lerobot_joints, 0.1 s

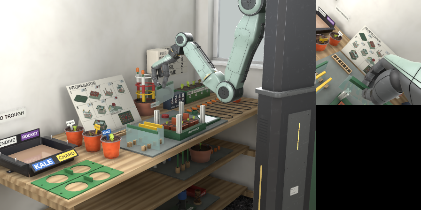R joints -16 11 125 7 -99 -11, 543 174 275, 1 -3 -100, 87 50 0, 5, tips 19 44 149, 31 68 150, 8 68 150, -14 51 68. Torso joints 746. Camera -1167 1240 684, 83 -51 -25, -52 -85 -1
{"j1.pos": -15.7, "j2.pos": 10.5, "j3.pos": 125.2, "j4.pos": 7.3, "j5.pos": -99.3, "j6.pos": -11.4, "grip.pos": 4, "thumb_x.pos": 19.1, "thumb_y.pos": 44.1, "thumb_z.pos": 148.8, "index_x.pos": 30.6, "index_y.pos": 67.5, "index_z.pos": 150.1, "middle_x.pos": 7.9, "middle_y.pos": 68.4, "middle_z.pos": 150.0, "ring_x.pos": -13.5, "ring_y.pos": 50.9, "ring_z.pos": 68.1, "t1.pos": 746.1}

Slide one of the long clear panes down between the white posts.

{"j1.pos": -13.6, "j2.pos": 10.2, "j3.pos": 123.0, "j4.pos": 3.6, "j5.pos": -95.9, "j6.pos": -8.1, "grip.pos": 0, "thumb_x.pos": 21.4, "thumb_y.pos": 62.7, "thumb_z.pos": 142.5, "index_x.pos": 28.8, "index_y.pos": 58.4, "index_z.pos": 146.9, "middle_x.pos": 7.4, "middle_y.pos": 60.9, "middle_z.pos": 146.4, "ring_x.pos": -13.5, "ring_y.pos": 50.9, "ring_z.pos": 68.0, "t1.pos": 746.1}
